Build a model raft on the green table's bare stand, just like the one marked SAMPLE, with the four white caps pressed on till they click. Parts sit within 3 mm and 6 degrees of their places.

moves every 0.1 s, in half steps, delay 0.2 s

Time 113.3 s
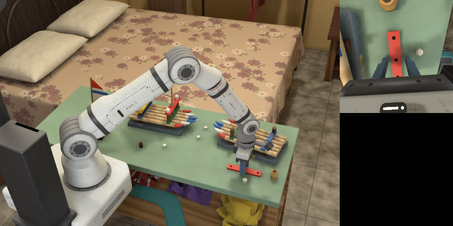C536 R559785541499600500461499408043e503654526

R500498500500500500460
R500500500500500500460
R500500500500500500460
R499500498500500500464
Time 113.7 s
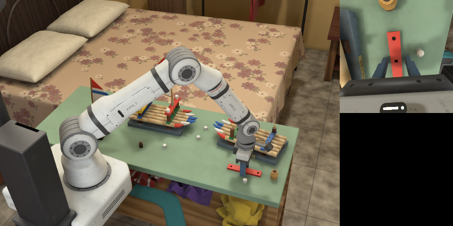C536 R559785541499600500461499408036e503654526

hold
R500500500
hold
hold
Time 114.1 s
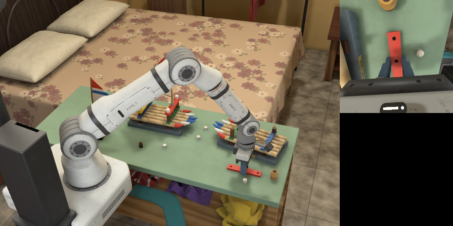C536 R559785541499600500461499408025e503654526

hold
R499472507500494500500
R499444516500482500500
R498418538500460500500
R499408560500440500500
R502408570500428500500
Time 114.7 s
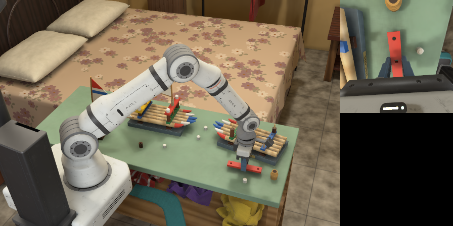C536 R558775545500600500476500403025e499648527

R500418571500424500500
R499426573500424500500
R498436580500424500500
R498454591500424500500
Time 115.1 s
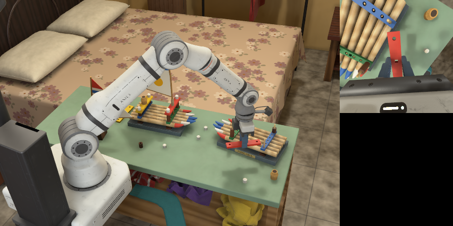C536 R559756560500600500531500405025e491640533

R500470599500426500500
R498488591501440502500
R497502574501456502500
R500508551502472499500
